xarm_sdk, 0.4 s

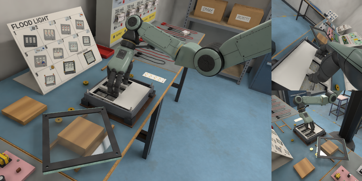R 660 71 62, 0 1 -100, -17 99 1, 74, tips 19 9 149, 31 102 150, 8 102 150, -14 50 68. Base. Camera 219 690 576, 42 -71 -57, -81 -58 13
arm.set_servo_cartesian([660.3, 70.7, 62.1, 179.5, 0.1, -170.4])
arm.set_gripper_position(548)
arm.move_thumb(19.3, 8.6, 148.7)
arm.move_index(30.6, 101.8, 149.7)
arm.move_middle(8.0, 102.1, 149.5)
arm.move_ring(-13.6, 50.4, 68.3)
base.move(0.0, 0.0, 0.0)

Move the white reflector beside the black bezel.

arm.set_servo_cartesian([660.3, 70.7, 99.1, 179.5, 0.1, -170.4])
arm.set_gripper_position(439)
arm.move_thumb(20.4, 32.2, 146.6)
arm.move_index(29.6, 89.4, 148.9)
arm.move_middle(7.9, 90.5, 147.7)
arm.move_ring(-13.6, 52.3, 67.6)
base.move(0.1, 0.0, 0.0)
